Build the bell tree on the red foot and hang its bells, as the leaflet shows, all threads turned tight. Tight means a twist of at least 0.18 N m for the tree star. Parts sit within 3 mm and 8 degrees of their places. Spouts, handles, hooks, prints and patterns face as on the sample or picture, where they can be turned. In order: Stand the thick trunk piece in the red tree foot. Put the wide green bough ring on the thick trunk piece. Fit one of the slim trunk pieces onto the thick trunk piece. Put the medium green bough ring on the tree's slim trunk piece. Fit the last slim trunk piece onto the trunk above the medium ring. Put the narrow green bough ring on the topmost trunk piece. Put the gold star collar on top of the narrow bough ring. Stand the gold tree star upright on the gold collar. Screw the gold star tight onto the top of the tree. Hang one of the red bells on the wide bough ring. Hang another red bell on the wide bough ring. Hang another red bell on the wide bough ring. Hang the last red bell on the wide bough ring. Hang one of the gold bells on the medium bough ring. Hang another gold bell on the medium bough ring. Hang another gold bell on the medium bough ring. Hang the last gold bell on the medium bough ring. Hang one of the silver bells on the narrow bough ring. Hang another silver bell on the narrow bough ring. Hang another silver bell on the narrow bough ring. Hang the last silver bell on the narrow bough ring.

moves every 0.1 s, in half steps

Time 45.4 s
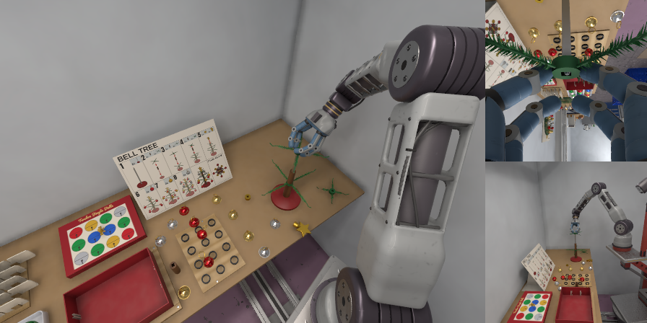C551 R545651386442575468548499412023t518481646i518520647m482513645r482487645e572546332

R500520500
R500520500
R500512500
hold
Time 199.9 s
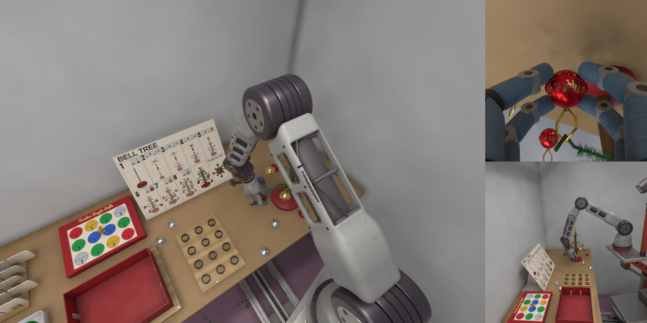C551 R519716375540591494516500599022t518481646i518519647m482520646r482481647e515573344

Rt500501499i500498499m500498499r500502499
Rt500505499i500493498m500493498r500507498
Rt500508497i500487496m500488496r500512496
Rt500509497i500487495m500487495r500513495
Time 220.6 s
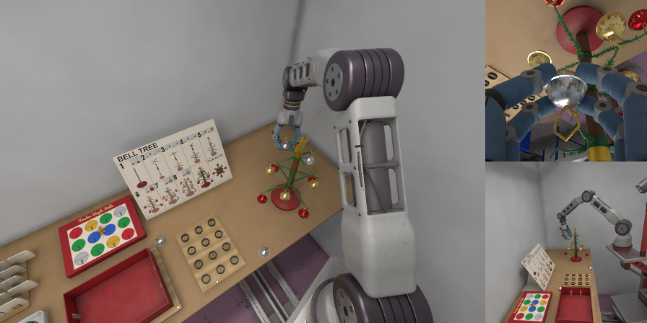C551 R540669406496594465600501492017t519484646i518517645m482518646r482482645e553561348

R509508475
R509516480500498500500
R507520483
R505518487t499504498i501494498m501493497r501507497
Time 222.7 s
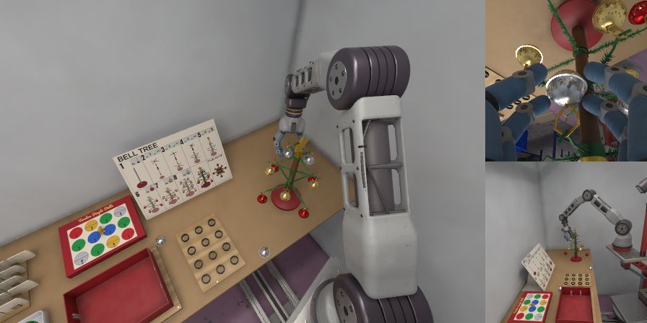C551 R542672402497594465600501493035t518474647i518526646m482526646r482474647e554559346

R501440512500496500500
R495422509500492500500i500502500
R486406501500480504500t500498500i500503500m500503500r500497500
R473398495501466507500
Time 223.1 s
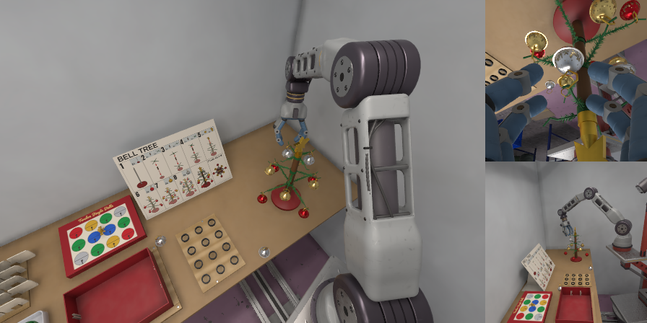C551 R542659403498594465600501497042t518471646i518529646m482529646r482471647e553554342

R464392488502456510500r500498500
R456396481501452512500t500499500
R446434458498446512500
R432482437493442512500
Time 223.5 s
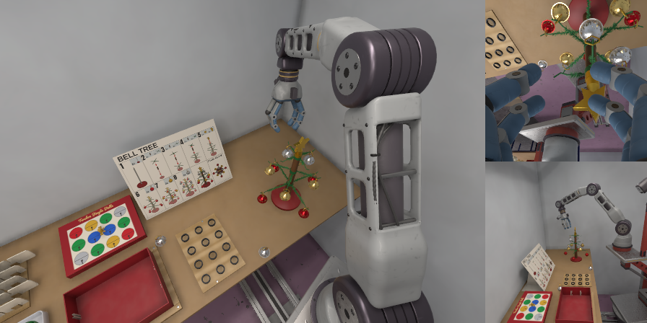C551 R532636399503594466593510535046t518469646i518531646m482531646r482469647e549546332

R432530423492450511500
R439562423493460510500
R445580424494468508500
R448586427494472508500
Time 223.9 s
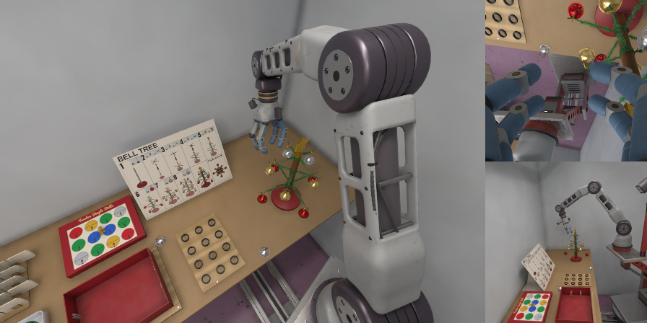C551 R519647382508592463577519562046t518469646i518531646m482531646r482469647e542544327

R454590428494474506500
R460590427495476504500
R466590423496478503500
R471590421500480500500
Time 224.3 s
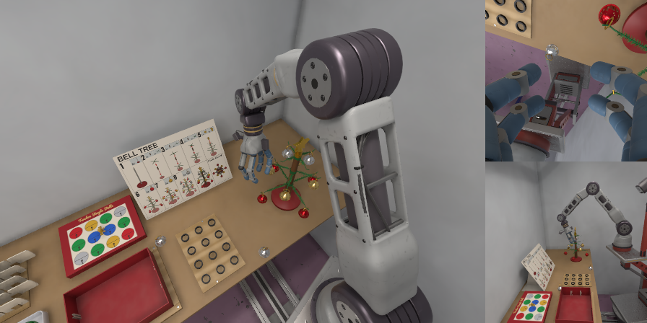C551 R510666366512591461563523574046t518469646i518531646m482531646r482469647e534546327

R480592419504484497500
R489592417505486496500
R502590415508488493500
R512588413513492489500
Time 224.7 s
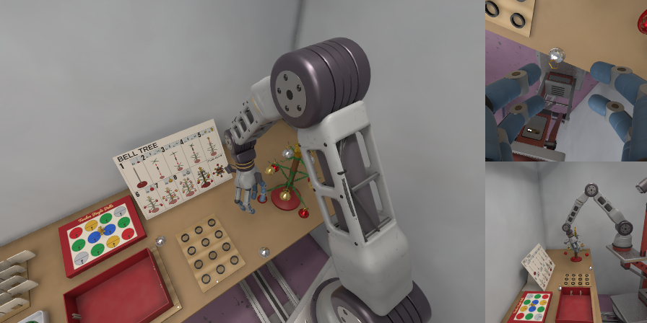C551 R508686349520592466555518581046t518469646i518531646m482531646r482469647e525549326

R519584413516494486500
R524584416515496485500
R524582425514496487500
R523576440512498490500
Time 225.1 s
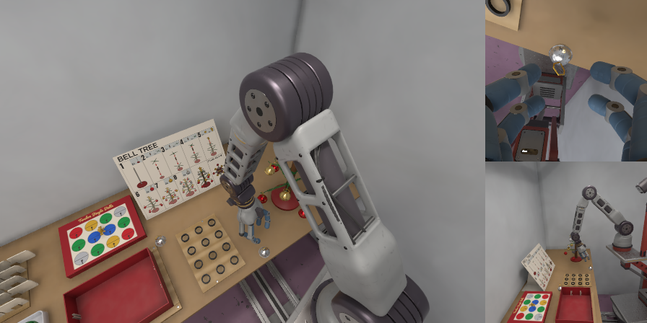C551 R513704331530592477553504584046t518469646i518531646m482531646r482469647e513555325

R517560459507498495500
R511544479
R506524492
hold
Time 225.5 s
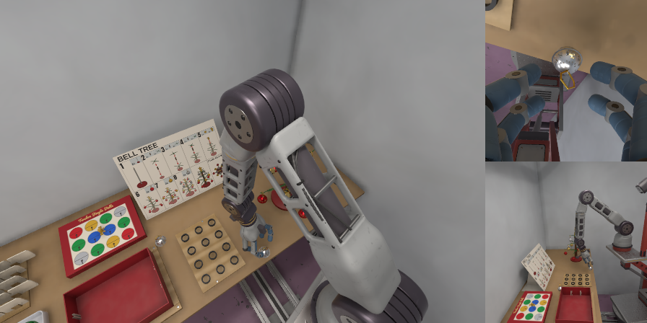C551 R516713325533592480553500585046t518469646i518531646m482531646r482469647e506562327

hold
hold
R502520501
R505540498498498499500
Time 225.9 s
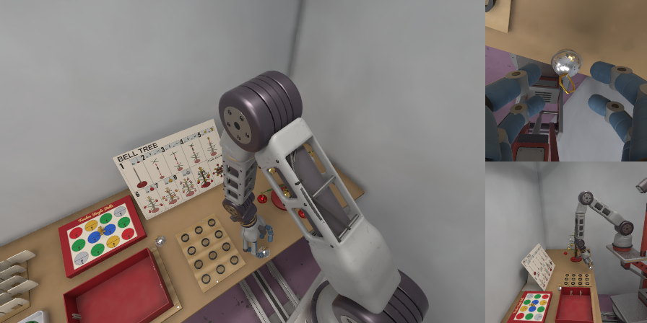C551 R517716325533592480552500585046t518469646i518531646m482531646r482469647e506563328

R508552498
R511552497t500502500i500499500m500499500r500502500
R512548495t500505500i500495500m500496500r500505500
R508538493t500508500i500492500m500492500r500509500
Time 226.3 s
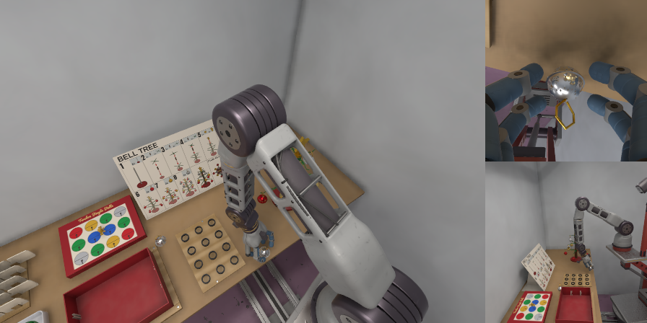C551 R519727324533592479552500585040t518472646i518529646m482529646r482472647e502573334

R505522496t500510500i500489500m500490500r500511500
Rt500505500i500495500m500491500r500505500
Rt500504500i500495500m500496500r500505500
Rt500501500i500499500m500499500r500502500
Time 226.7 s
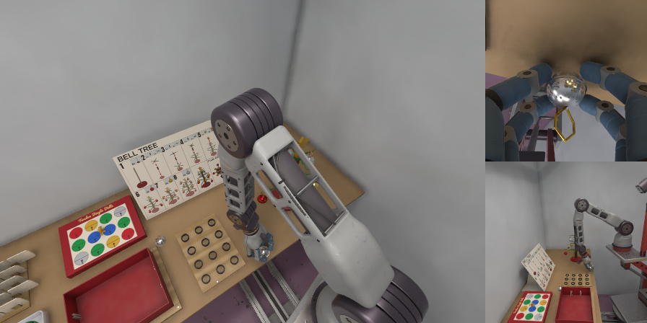C551 R519728324533592479552500585025t518480646i518521646m482521646r482480647e501576335

Rt500504499i500494499m500496499r500507498
Rt500507498i500490497m500491497r500511496
Rt500504499i500494498m500495498r500506498
Rt500503499i500494498m500495498r500506498
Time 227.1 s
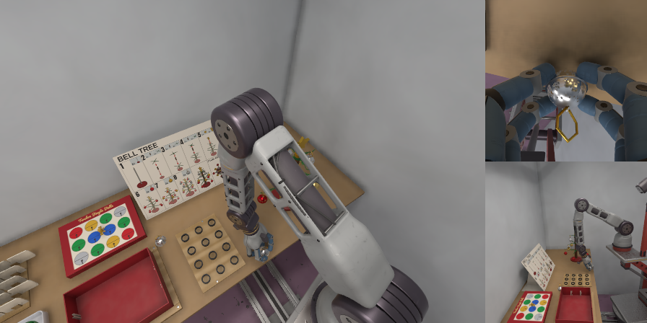C551 R519728324533592479552500585020t518482646i518518646m482519646r482482646e501576335

Rt500503499i500494498m500494499r500507498
Rm500494498
R500496500t500504498i500493497m500493498
R500480500
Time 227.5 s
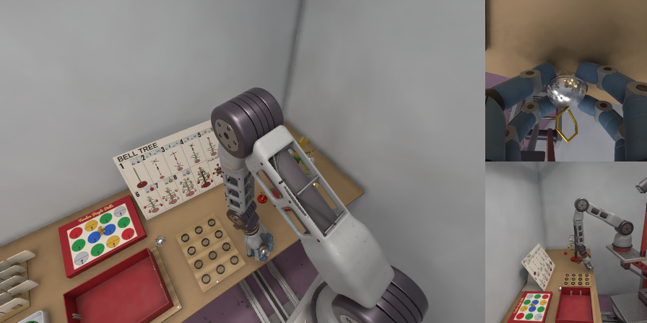C551 R519728324533592479552500585019t519483646i518518646m482519646r482482646e501576335

R503458499501506498500r500508497
R509438500505524498500i500493498
R514428503507542499500t500504499r500509497
R518432505511556501500i500492498m500492498
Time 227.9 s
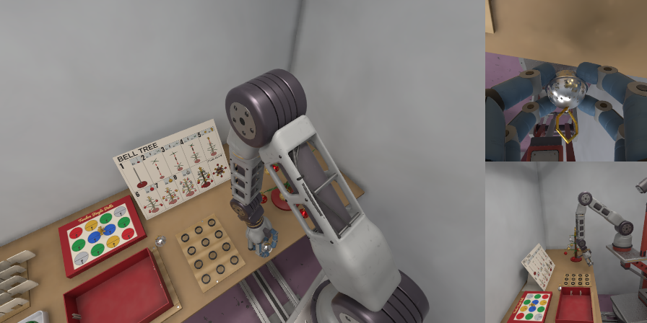C551 R521715324529593477569497572019t519483645i518518645m482519646r482483646e508564331

R518444509513564500500t500505499
R517450511513568500500t500505498m500492497r500509497
R517454516512568499500r500510497
R519456519511568501500i500491497
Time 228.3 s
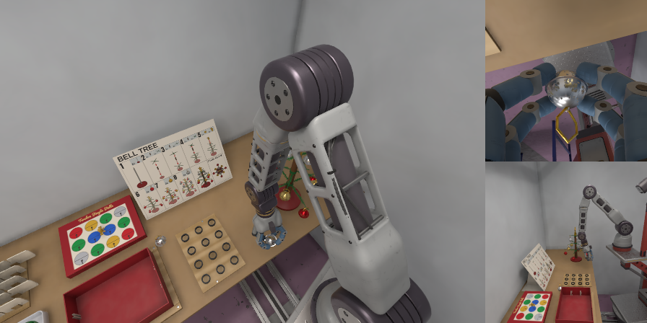C551 R524704327516595475595492530019t519483645i518518646m482518645r482483646e522552328

R525458522511568501500m500492497
R533458524509568500500m500491497r500510496
R540462528507568499500t499505498i500490496r500511496
R550466529504570500500
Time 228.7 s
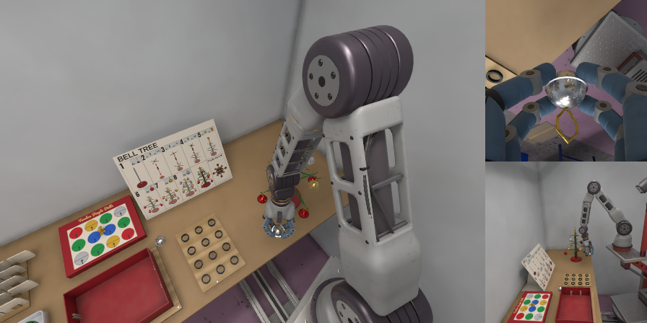C551 R531696332503597476598492479018t519483645i518517645m482518645r482483646e537544325

R558468531503570499500
R569472532502568501500i500491497
R577476534502568501500
R581478539501570503500
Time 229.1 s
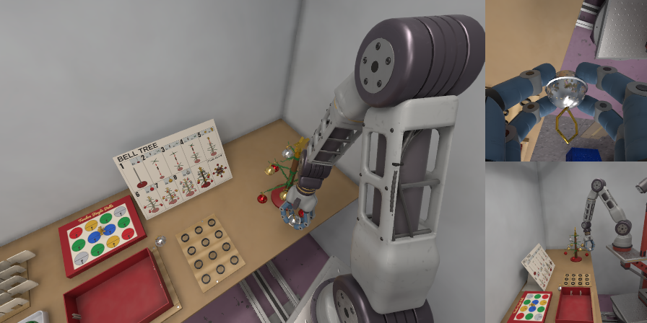C551 R546690340490597479575493434018t518483645i518517645m482518645r482483646e554539323

R577478543501568503500
R570476544500568504500
R556474543502568505500
R539468541502568508500
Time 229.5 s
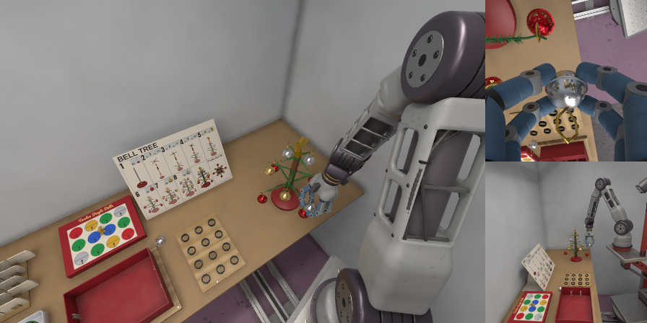C551 R559685349477597488533496406018t518483645i518517645m482518645r482483646e568537320

R522462539504568509500
R506456535505568512500
R495452531506566514500
R488452535505562516500
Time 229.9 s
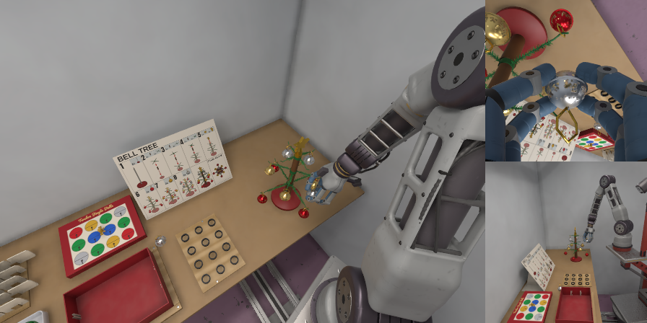C551 R559675357467594505484500401018t518483645i518517645m482518645r482483646e572533311

R487456541505556516500
R485466542502538513500
R487478538502522508500
R491492525
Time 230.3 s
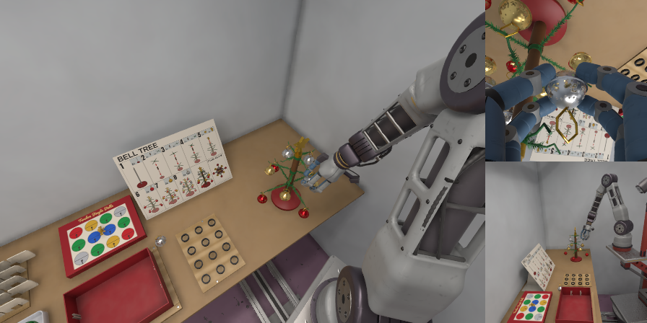C551 R556669366462591516460500409018t518483645i518517645m482518645r482483646e571531307

hold
R500500500500500500500
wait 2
R496504512501498503500
R492506523502496505500
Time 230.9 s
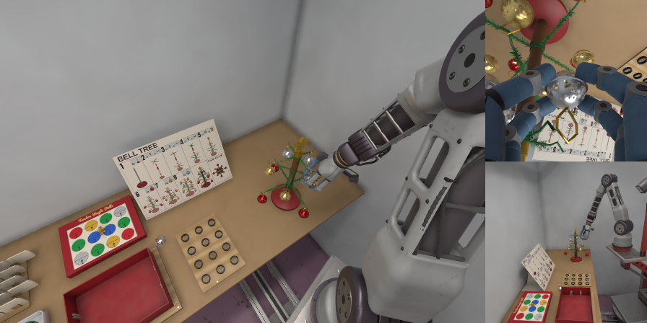C551 R556669367461591516460500408018t518483645i518517645m482518645r482483646e571531308

R490512527
R491516522
R492520519
R495518513t500504499i500493498m500493498r500508497
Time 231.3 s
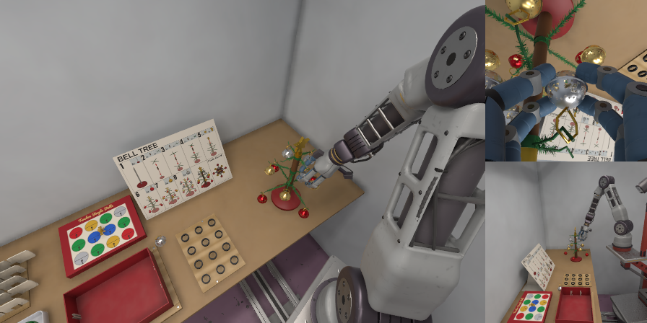C551 R554672372460590516461499408018t518483645i518517645m482518645r482483646e571534314

Rt500501499i500498499m500498499r500503499
R500504500t500499500i500501500m500501500r500499500
hold
Rt500499500m500501500r500499500
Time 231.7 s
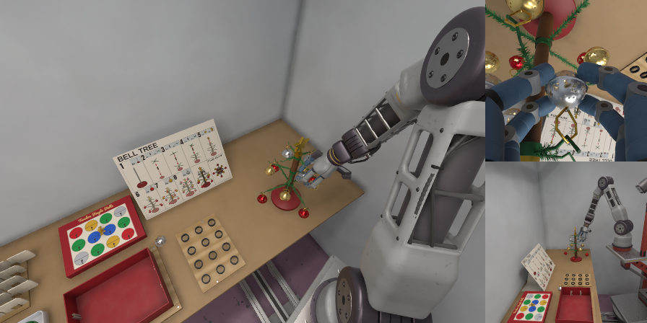C551 R554674372460590516461499408021t519482645i518519646m482519646r482481646e571535316

Rt500499500i500501500m500501500r500499500
Rt500497500i500503500m500503500r500497500
Rt500497500i500503500m500503500
hold
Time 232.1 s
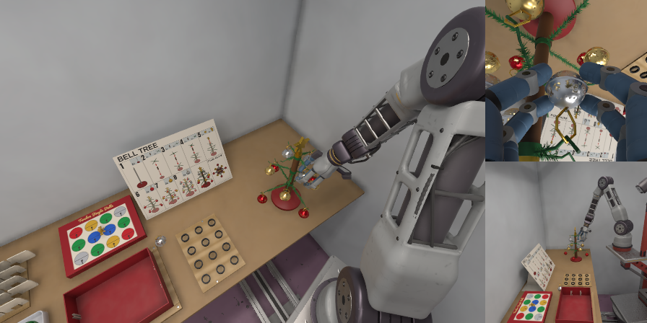C551 R554674372460590516461499408026t519479646i518521646m482522646r482479646e571535316

Rt500498500i500502500r500498500
Rt500498501i500502501
Rm500501501r500498501
hold
Rt500499500i500501500r500499500
hold
R500496500t500498500i500502500m500502500r500498500
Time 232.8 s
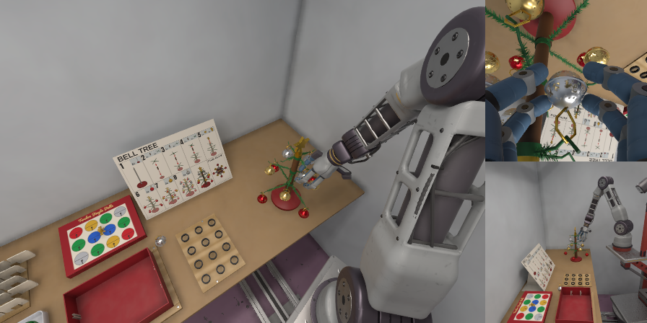C551 R554674372460590516461499408032t519476646i518524646m482524647r482476646e571535316

R508482498t500495500i500505500m500505500r500495500
R518464491
R526446485504496500500
R524432481508488498500
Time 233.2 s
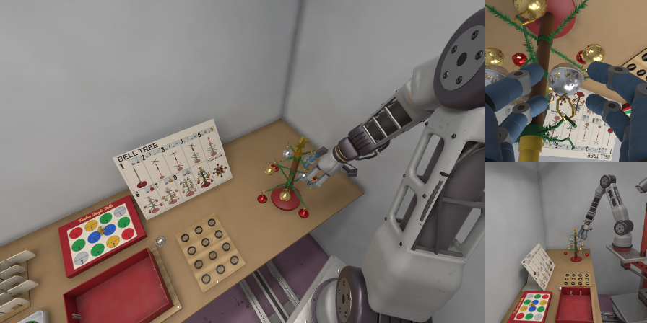C551 R557667371460590517462500407041t519471646i518529646m482528647r482472647e572531308

R499412484518474491500t500498500i500502500m500502500r500497500
R470396489527462487500i500502500m500502500
R450388492533454486500r500498500
R440390493534450486500
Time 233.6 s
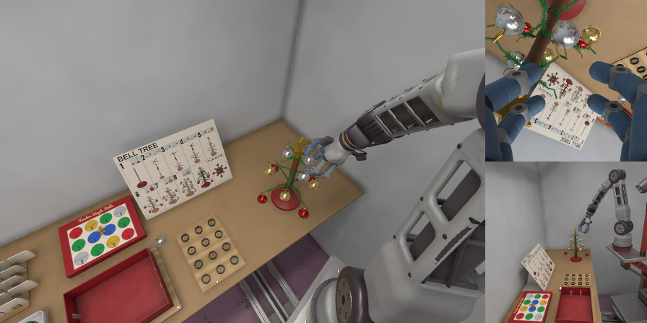C551 R553646368462589523487520403045t519469646i518530647m482530647r482469647e566524286

R422408486530446486500
R404432476523442487500
R391470467510440490500
R387502461500440491500
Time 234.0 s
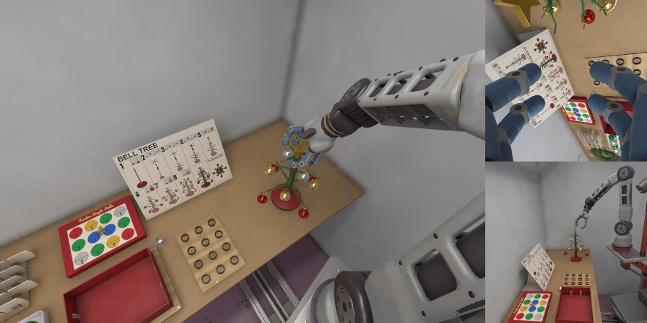C551 R534631363461589522529535411045t519469646i518531647m482531647r482469647e563523271

R388532459490444493500
R392552456486448493500
R400568458481452492500
R402578462480456491500
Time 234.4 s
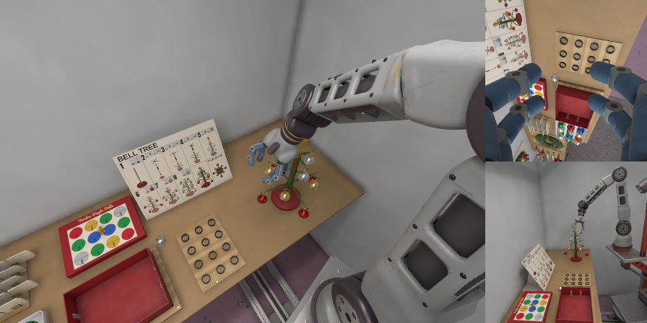C551 R511641354463593499563525427045t519469646i518531647m482531647r482469647e557524283

R405584470479458489500
R403586478481458488500
R404586490485460490500
R403584496489462492500
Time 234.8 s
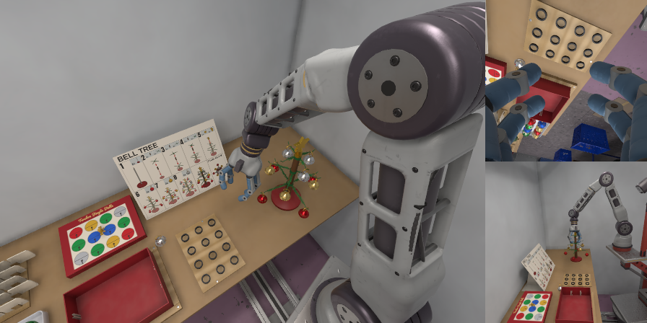C551 R494656348473594478583511445045t519469646i518531647m482531647r482469647e541532305

R401582504492464494500
R399582507494464494500
R398580505496466495500
R395576501496470495500
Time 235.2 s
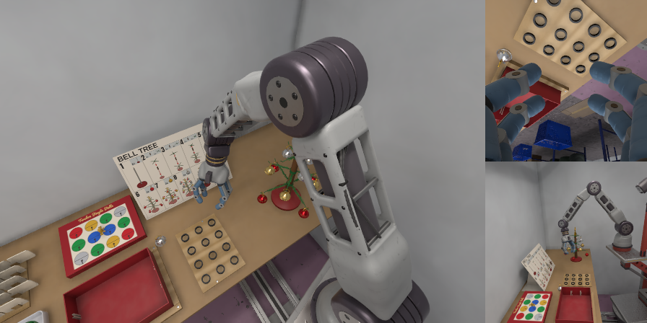C551 R470676349488593466596502472045t519469646i518531647m482531647r482469647e519548320

R394572496497472496500
R392572490496472498500
R392568481496474498500
R391566474496474498500
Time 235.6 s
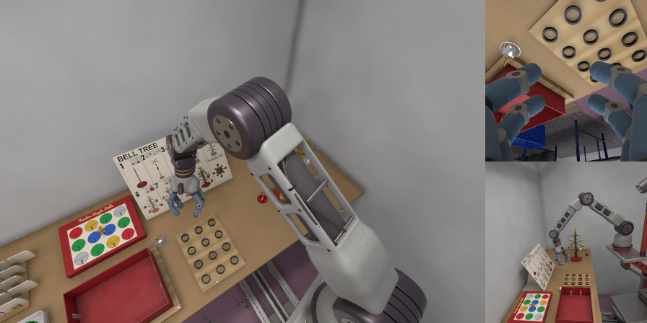C551 R451689347497593462599499490045t519469646i518531647m482531647r482469647e499567325

R392562470497476501500
R393562471499478502500
R405562475501480503500
R419564478500484504500
